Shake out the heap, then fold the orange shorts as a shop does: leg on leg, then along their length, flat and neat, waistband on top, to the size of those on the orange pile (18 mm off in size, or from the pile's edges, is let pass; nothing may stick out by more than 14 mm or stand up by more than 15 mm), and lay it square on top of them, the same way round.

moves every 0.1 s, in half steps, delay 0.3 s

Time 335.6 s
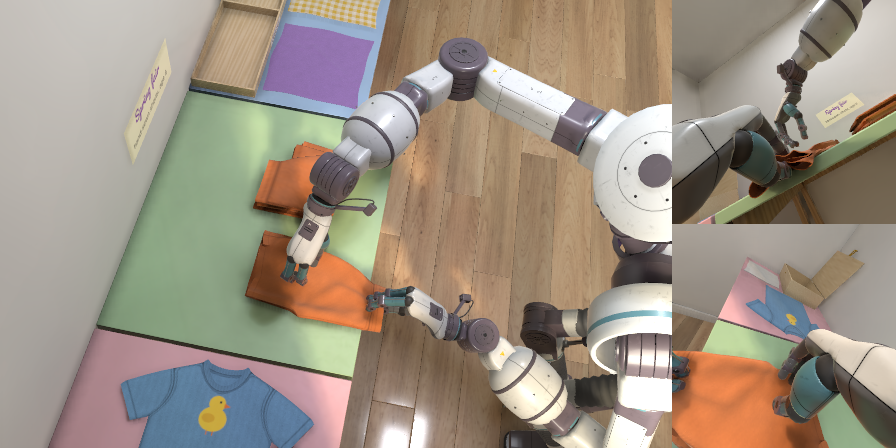C558 R503886458499600499443499418030t521533653i530583655m506583655e591833567 L544904446409539518538592492000t519453654i529433656m506435655e688939364

R517492547500524500500t500498500i500502500m500502500
R516492543500522500500t500499500m500501500
R516494539500520500500t500497500i500502500m500502500
R513496538500520500500t500499500i500501500m500501500
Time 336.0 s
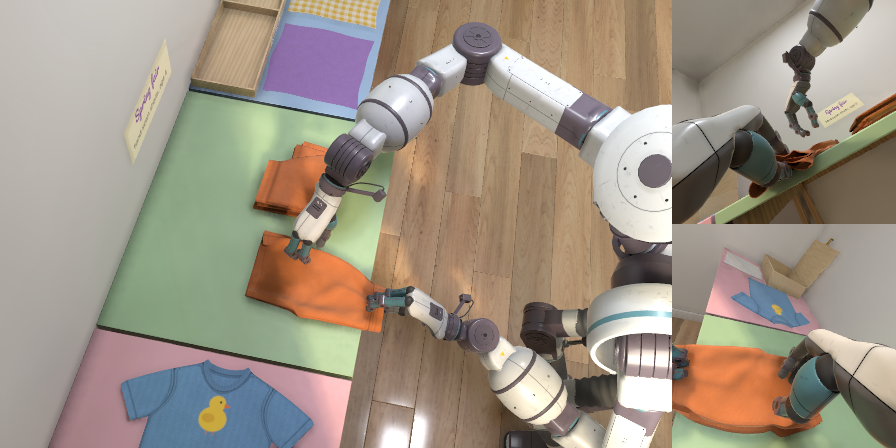C558 R506883471498600498429497429033t521532653i530585655m506585655e599829577 L544904446410539518538592492000t519453654i529433656m506435655e688939364

R512496532500518500500t500497500i500502500m500502500
R510498526500514500500
R507500515
R503500507500502500500
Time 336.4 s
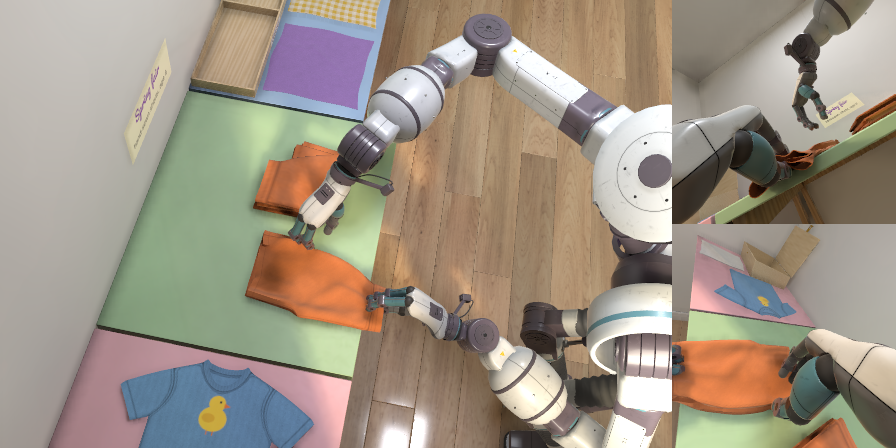C558 R509881479497600498420497441037t521530653i530587655m506587655e605828583 L544904446409539518538592492000t519453654i529433656m506435655e688939364

hold
hold
hold
R525502486505494496500t501502500i499497499m500499499e497488497
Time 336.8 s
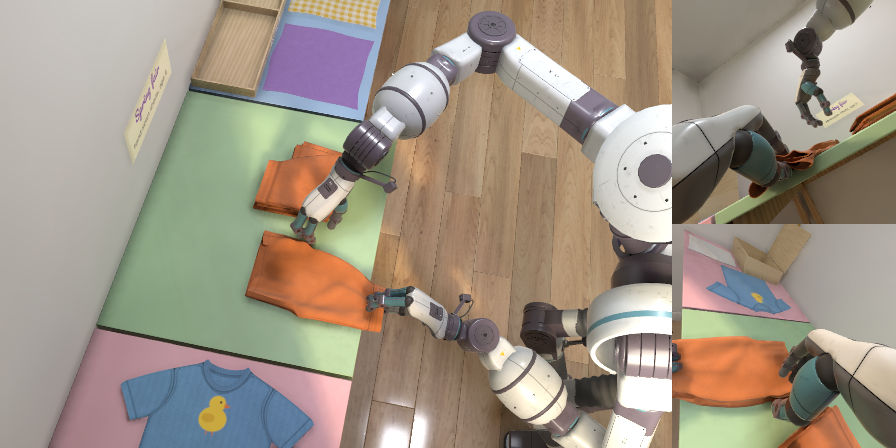C558 R510881482497600498417496445040t521528653i530588655m506588655e608828586 L544904446409539518538592492000t519453654i529433656m506435655e688939364

R547502474507490492500t501506499i499494499m500497499e493484494
R557502467509486491500t500503500i500497500m500496500e493484494
R552504469508486490500t500504500i500498500m500499500e489490490
R547504474508486490500t501512498i500493498m500497499e489490490
R542508476508486490500t500501500i500497500m500498500e485490487
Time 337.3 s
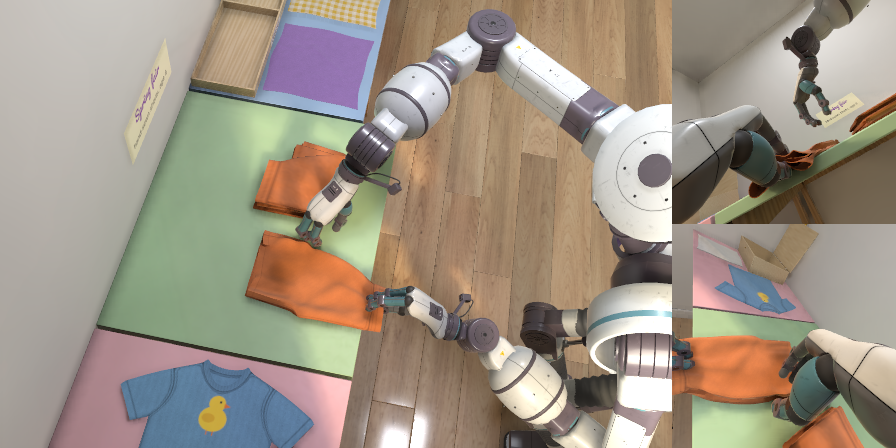C558 R515881480499600500419500441036t521530653i530585654m506587654e608826586 L544904446409539518538592492000t519453654i529433656m506435655e688939364

R536510479508486490500t500501501i500498501m500496501
R533512480508486490500t499499501i500499501m500497501
R527512483508486490500i500497500m500495500
R522516485510486489500t500506499i500495499m500497499
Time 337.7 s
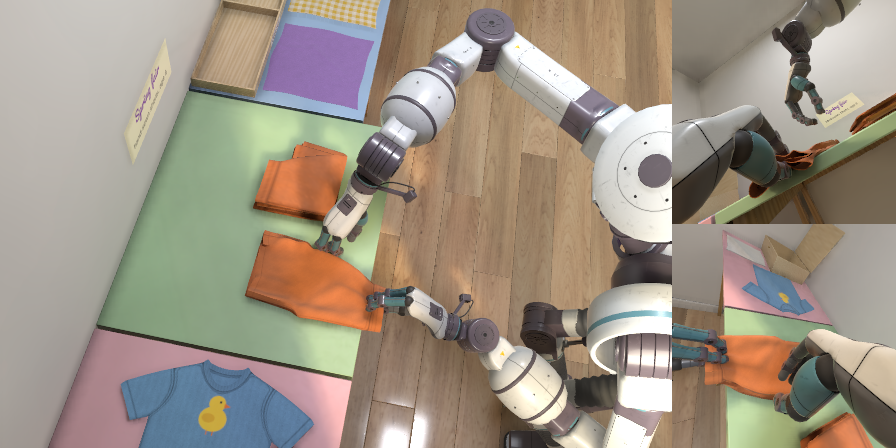C558 R525882474505600507425509434022t522538652i530579653m506583654e606824584 L544904446409539518538592492000t519453654i529433656m506435655e688939364

R515518489510486489500t501515496i500489497m500495498
R511522490508488490500t500501500i500498500m500498500
R505536496506490493500i500502501m500501501
R504550498505494496500t500501500i500499500m500499500
